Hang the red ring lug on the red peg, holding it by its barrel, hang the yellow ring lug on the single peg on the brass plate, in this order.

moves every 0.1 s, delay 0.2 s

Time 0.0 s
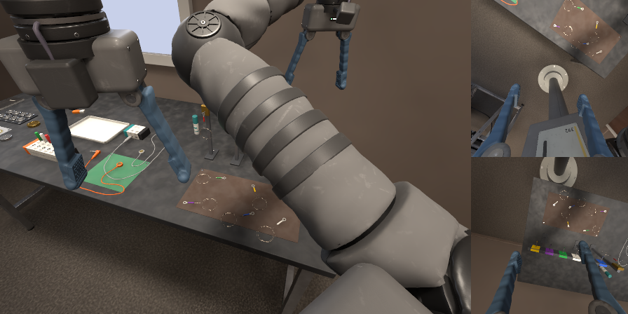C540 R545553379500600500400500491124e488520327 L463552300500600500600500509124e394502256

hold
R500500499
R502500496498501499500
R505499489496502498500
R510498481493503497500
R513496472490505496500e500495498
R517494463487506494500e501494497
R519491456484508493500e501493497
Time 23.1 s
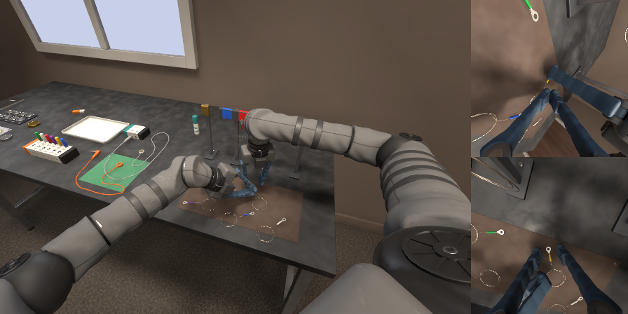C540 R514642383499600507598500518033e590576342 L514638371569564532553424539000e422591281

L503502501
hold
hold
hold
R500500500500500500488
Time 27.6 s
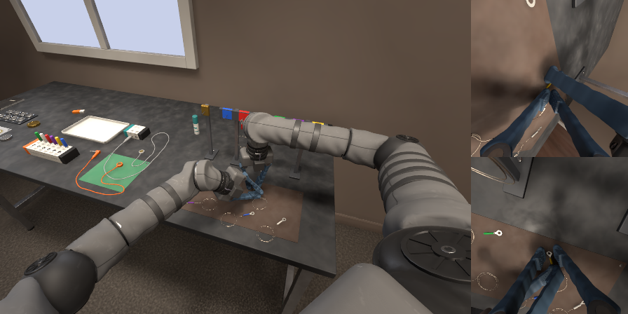C540 R513645382499600507599500517011e589578342 L518643373569564532553424538000e428593282

hold
hold
hold
hold
hold
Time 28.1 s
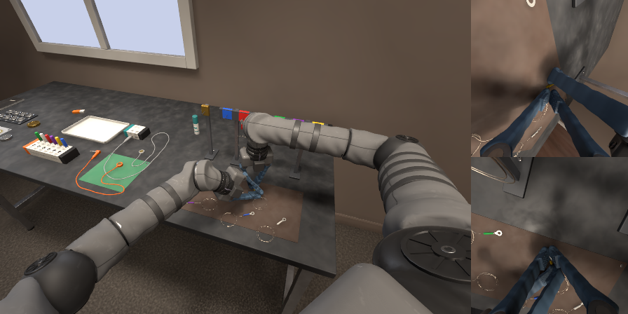C540 R513645382499600507599500517000e590578342 L519643372569564532553424538000e428593282

hold
L500501500
R500500500
hold
hold
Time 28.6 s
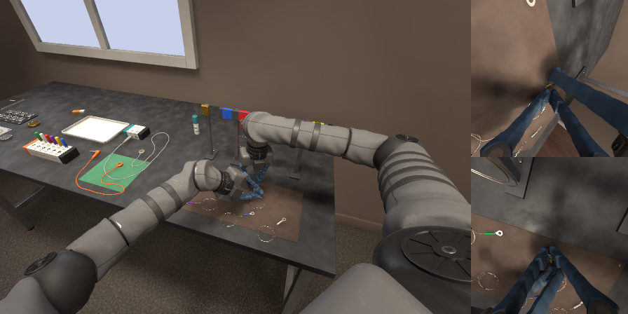C540 R513645383499600507599500517001e589577342 L519643372569564532553424538000e428593282

hold
hold
R500500500
hold
hold
hold
R500500500500500500515
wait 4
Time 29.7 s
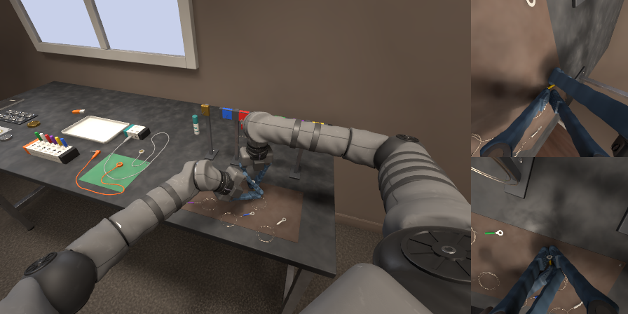C540 R513645382499600507599500517001e590577342 L519643372570564532553424538000e428593282

hold
R500500500
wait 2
L500500500
L500499500
L500496500
L500493500
L500491499
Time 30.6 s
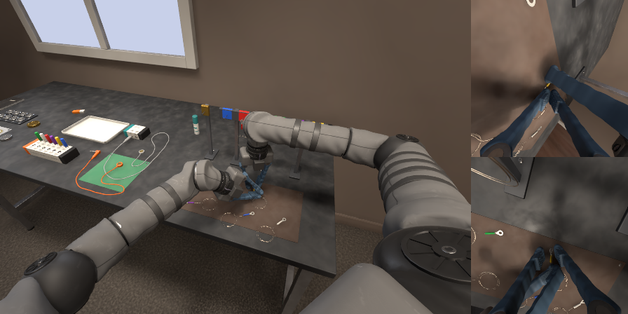C540 R513644382499600507599500517021e589577342 L519643372570564532553424538000e428593282

L500491498
hold
hold
hold
hold
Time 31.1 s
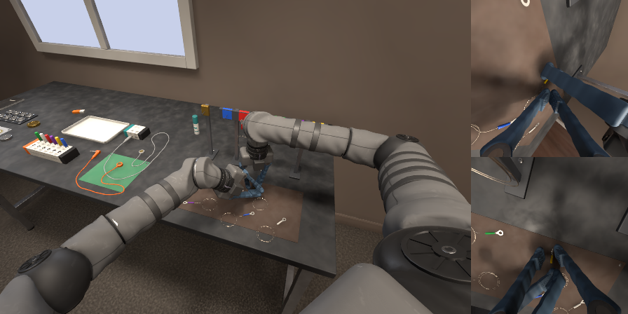C540 R513644382499600507599500517021e590577342 L519640372569564532553424538000e426591282

R502502503500507500500
R503504505500513500500
R504504507500518500500
R503503507500517500500
R503503506500513500500
R502503505500508500500
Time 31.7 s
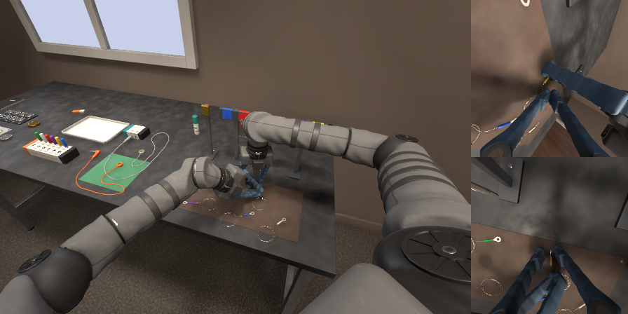C540 R514645384500600507600500502021e589577343 L518640372570564532553424538000e426591282

R502503504501504500500
hold
hold
hold
R501502503
